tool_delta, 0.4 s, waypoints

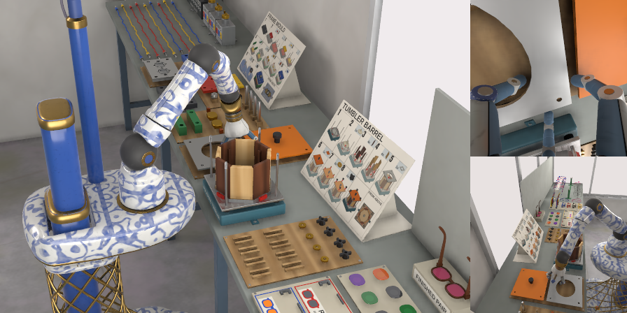R 27 1322 2120, 19 98 -10, 87 -21 -44, 81, tips 0 -49 147, 42 24 147, -42 25 147. Base. Camera 1349, 0 53 85, 100 0 0

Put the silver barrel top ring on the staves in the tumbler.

R500500500500500500489t500506500i496497500m504497500 B500500500
